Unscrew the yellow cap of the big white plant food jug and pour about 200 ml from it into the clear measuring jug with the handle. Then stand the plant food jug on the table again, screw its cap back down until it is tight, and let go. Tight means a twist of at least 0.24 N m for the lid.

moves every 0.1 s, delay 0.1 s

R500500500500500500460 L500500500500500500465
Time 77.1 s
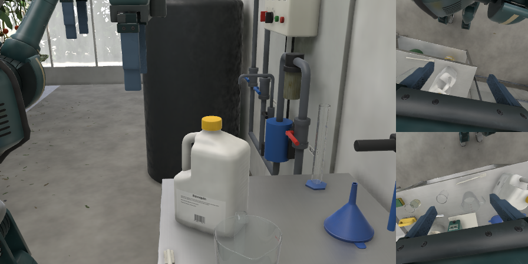C519 R479527389499600500495500600110e421489346 L435519477500600500494500600110e404485542

R500501502501502499460 L502500500
R500503505503504499460e501504495 L506501499
R499506509506508498460e503509490 L510502498
R500509514509513496460e503515484 L515503497
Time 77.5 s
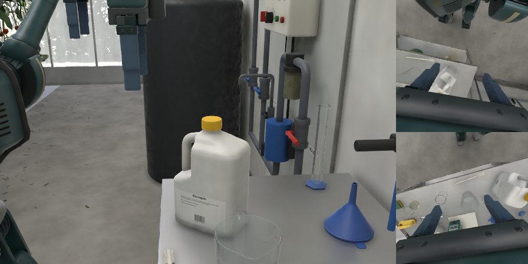C519 R479528391501600503499497600084e421490345 L437519477501600500494500600084e404485542

R500514519512518495461e502518481 L521505495500501500500
R499519525516522495500e501520479 L527507495
R499523528519525496500e498519479 L533508494500501500500
R499526529520525497500e494516482 L536509493
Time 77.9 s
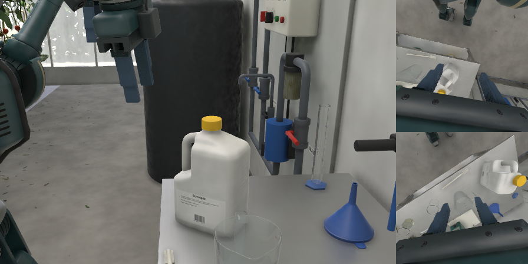C519 R479535400512597522527476593048e422497337 L447521475500600501495500600075e410485539

R499529530521524499500e494515484 L537511493500501500500
R500530531523524500500e495515485 L537512494
R501532530524523502500e498516487 L537513493499501499500
R500534529524522503500e503520488 L537514493499502499500
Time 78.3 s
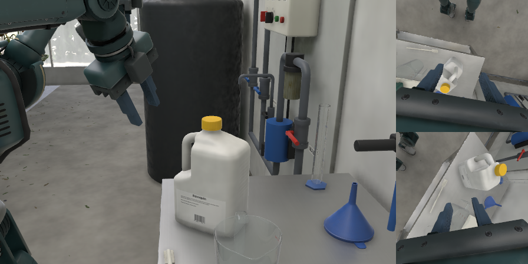C519 R479548414526586545557449564041e420504330 L464526472500600501496499600075e419487532

R500534529525521504500e508521492 L536514493
R501534529526520506500e512522494 L536515493500501500500
R501531526524517506500e515524497 L532514494
R500527522521513506500e515521499 L527513495
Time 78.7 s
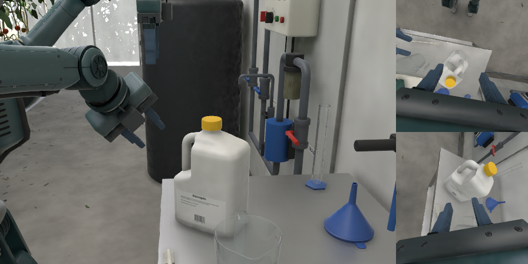C519 R479562427538567564575437521041e423513326 L480533469500600500498500600075e429490525

R500524519518510506500e517525501 L524511496500501499500
R500522518517509506500e518535498 L522510496
R501520517518508506500 L521511496
R502519516518508506500 L521512496500501500500
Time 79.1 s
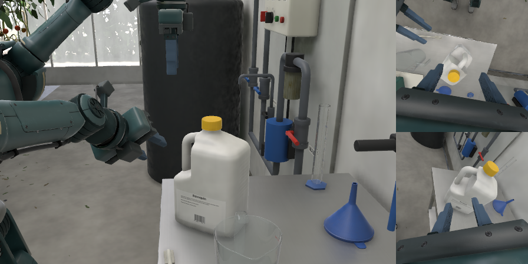C519 R479572435544551574581442492041e431525326 L490538468500600500499500600075e436494519

R501518515517507506500 L520512496
R501515513516506506500 L518511497
R502514511515505506500 L515510498
R502513510514504506500 L514510497499501500500
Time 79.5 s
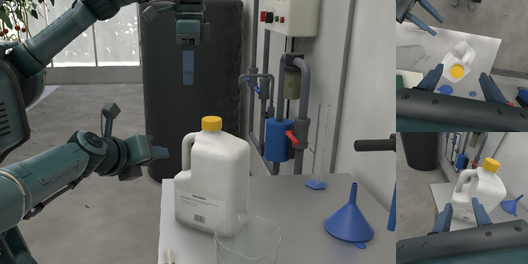C519 R480580441548536580584455471041e435547326 L498543466500600501500499600075e441499514

R502513511514504506500 L515511497
R502512510514503506500 L514511497
R502511509514503506500 L512511498
R503511508514503506500 L512511498500501499500
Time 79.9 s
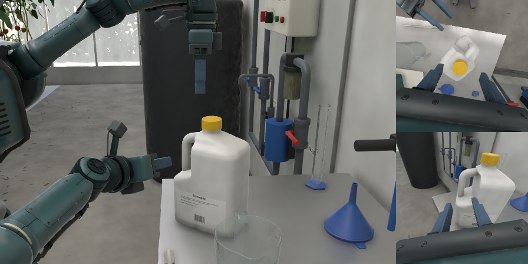C519 R481585446549523584586470458041e433567328 L505548465499600500501500600075e445503510

R503512509515503506500 L512511498
R504512509516503506500 L511514498500501500500
R504511508517502507500 L509516498
R504508506514501506500e481532517 L506513499500501500500
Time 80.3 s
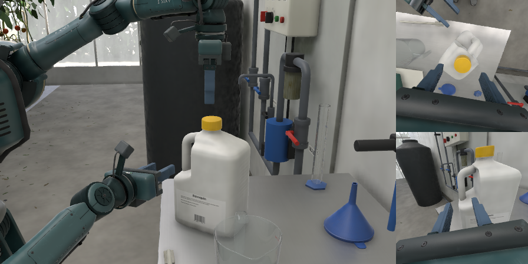C519 R483590450551508586586489450041e424590335 L510554464500600500503500600075e448507506

R503505504510501504500 L503508500
R501503502 L500504500
hold
L500500500
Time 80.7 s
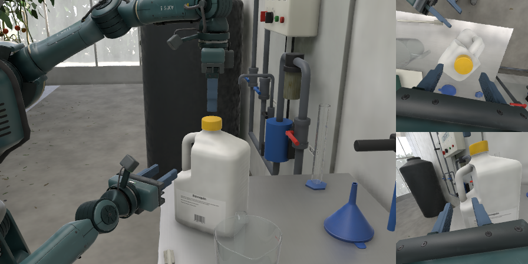C519 R484592451552500586586499448041e418600340 L511557464500600500504500600075e449510506

hold
R500500501
R502500506 L500503500
R506502511 L500506501
R511503520e509511522 L500512503
R516504529e512515533 L500516503
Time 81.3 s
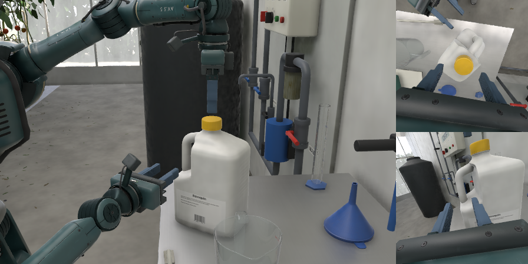C519 R485593454552500586586499448041e420601343 L511558464500600500504500600075e449510506

R518503533e514514537 L501517502
R519502533e515511538 L500516501500500500485e501502502
R518500531e513509536 L500515500
R516499528e511505532 L500513500
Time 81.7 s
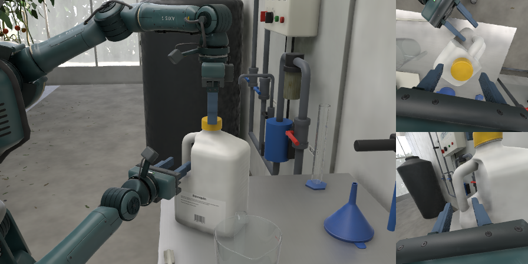C519 R493594468551500586586499449041e426606358 L511565465500600500504500600074e450512508

R512499521e509501523 L500511500
R508500513e506500514 L500508500
R504500506 L500504500
R501500502 L500501500
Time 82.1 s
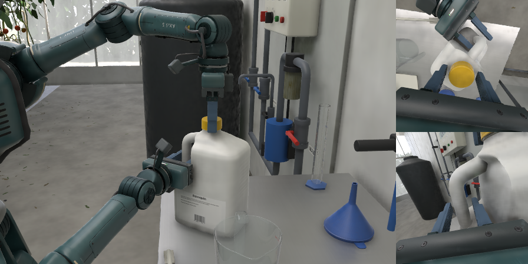C519 R498594477551500586586499449041e430607369 L511570465500600500504500600060e450513509

hold
R500500501501499500460 L500500501500500500460
L500500500500500500460
L501500500500500500460
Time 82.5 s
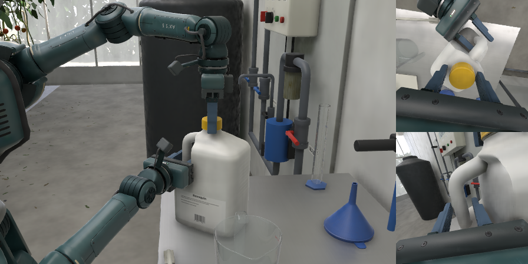C519 R498594477552500586586499448041e430608369 L511571465500600500504500600054e450513510

L501500500500500500490
L501500500500500500490
L501500500500500500490
hold
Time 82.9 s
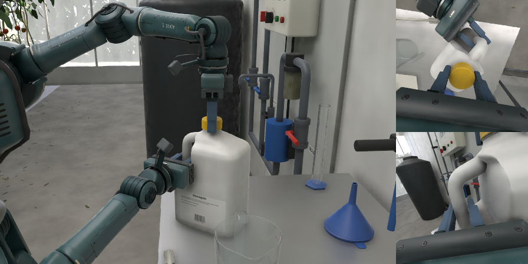C519 R499594477552500586586499448024e430608369 L511571465500600500504500600046e450513509

hold
L501500500500492500500
L501499500500482500500
L501499500500466501500
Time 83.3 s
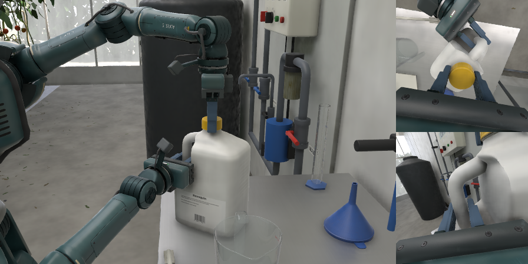C519 R499594477552500586586499448024e430608369 L511571465500600500500500600046e450513510

L501499500501452501500
R499500502500500501500 L500499500501445501500
L500499500501445501500e496491493
L500499500500446502500
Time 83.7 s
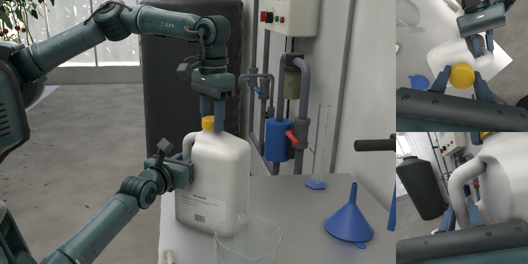C519 R499594477552500586586499448024e430608369 L511570465501600500440501580046e449511509

L500500499500446502500
L500500499500446502500e500500496
L499500499500446503500e502504499
L499500500500446503500
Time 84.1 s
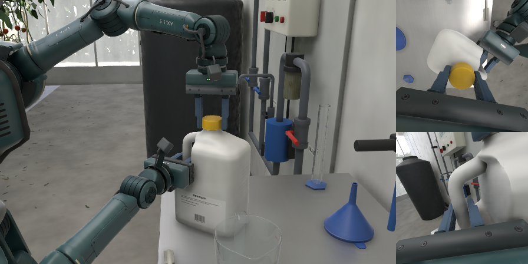C519 R499594477552500585585499448024e430608370 L511570465502600500401502511046e448508507

L499500499499446503500
L499500499499446503500e502504499
L499500499499447503500
L499500499498447503500e502505502
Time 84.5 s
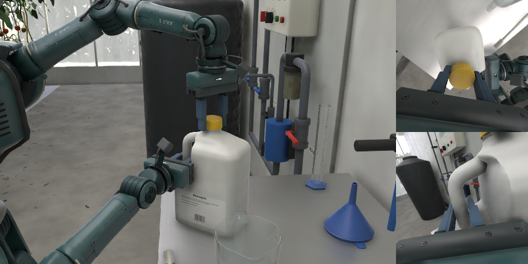C519 R499594477552500585585499448024e430608370 L511570465502600501424502435046e448508506

L499501499498446503500
R499500501 L499501499498446502500e502503502
L499501498498447502500
L499501499497446502500e501503503
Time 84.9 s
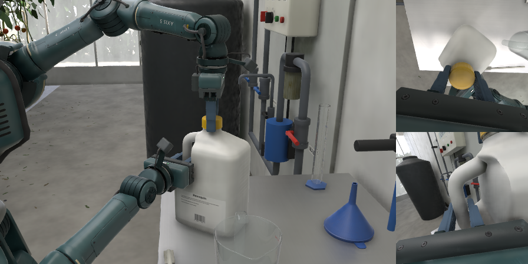C519 R499594477552500585585499448024e430608369 L511570465501600502495502400046e448509506

L499501499498446501500
L499501499498446501500e501502503
L500501498498447500500
L500501498498447500500e501502504
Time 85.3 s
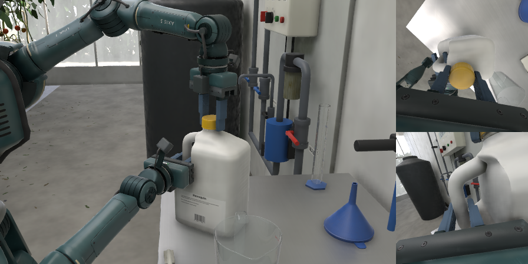C519 R499594477552500585585499448024e430608370 L511570465500600502570501429046e448509506

L500502498498447500500
L500502498499447500500
L500501498499450500500
L500499499499466500500
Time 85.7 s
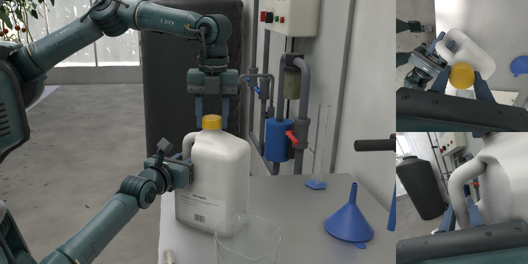C519 R499594477552500586586499448024e430608369 L511570465500600501600500502046e448508505

L500497499499484500500
L500496499
L500498499500499500500
hold
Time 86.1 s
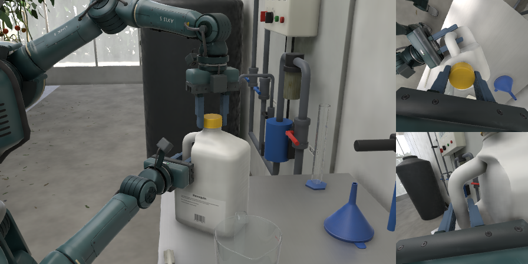C519 R499594477552500586586499448024e430608369 L511569465500600500594500534046e447507505

hold
L500493499
L500486499
L501479500
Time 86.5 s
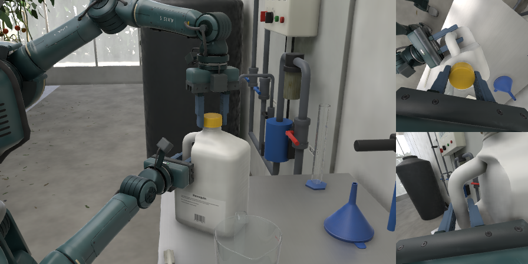C519 R499594477552500585585499448024e430608369 L511568465500600500594500535046e447506504

R499500501501499501500 L502475504498500499500
R501498500502499502500 L507477519495496497500
R504496498503499504500 L513483532492491495500
R507492496504499507500 L515496534490489494500
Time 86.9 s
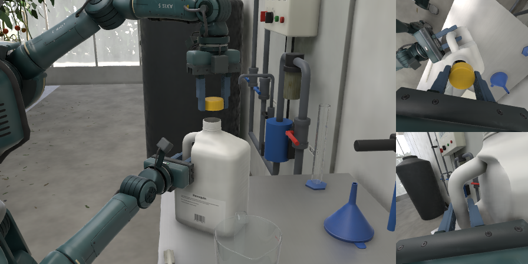C519 R499594477552500586586499448024e430608370 L512558468502600497593499537046e445504507

R510490495505499508500 L515506530489488493500
R513488493507500510500 L512511525490488493500
R516487491508500512500 L510512521491490493500
R517486490508499512500 L507510515493493495500
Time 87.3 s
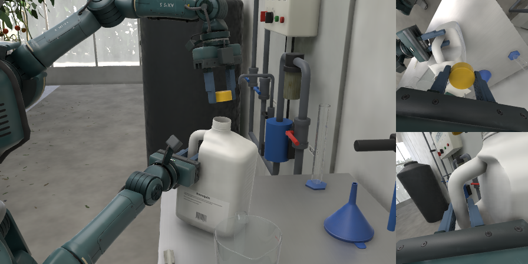C519 R503590475552500586585511448024e433605368 L518559482514597482585498553046e442504522

R517486490508499512500 L504507509496495497500
R518485490507499513500 L503504504
R517483491507499513500
R512478491507500511500
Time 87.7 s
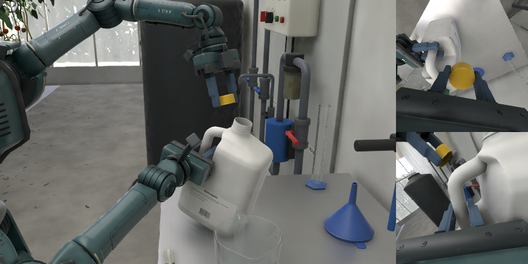C519 R511585470551500586582530451024e439598364 L520563486521595477580497560046e440505529

R505470490507500510500e505492495
R495460486507499509500e501494491
R487453479507499506500
R477458473506498506500
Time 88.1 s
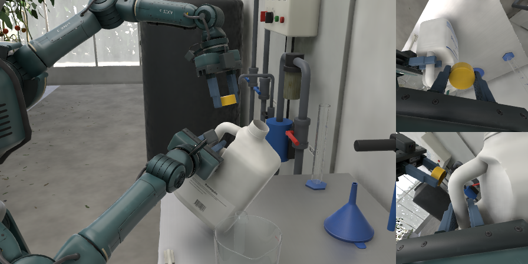C519 R514576465551502586573551456024e441595361 L521563486520595477580497560046e440505529

R471466470507497508500 L498499500
R471471467508498509500
R474477466509498510500
R479481465509498511500e481490466
